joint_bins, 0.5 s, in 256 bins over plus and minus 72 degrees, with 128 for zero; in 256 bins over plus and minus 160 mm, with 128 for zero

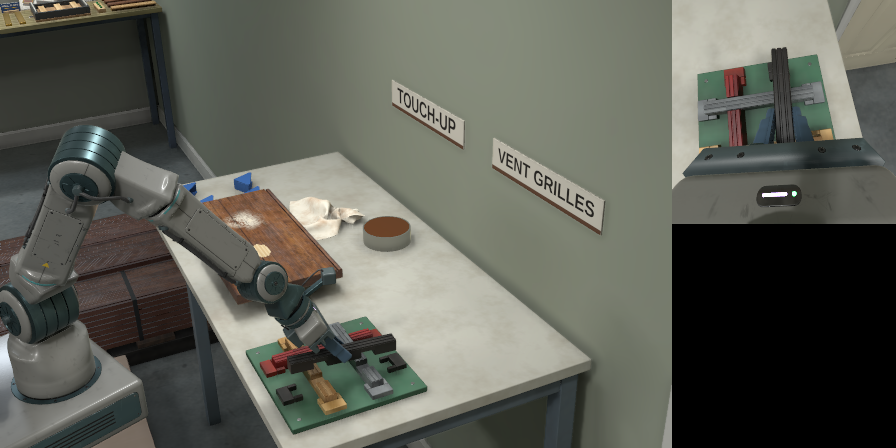R joints 84 30 40 122 122 -2 28, 445 -375 80, 54 -24 -80, -40 -92 0, 24. Torso joints 499. Base. Camera -403 -1343 993, 59 67 -45, 73 -68 -5

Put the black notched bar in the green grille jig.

134 133 133 128 124 129 123 31 128 128 128 128
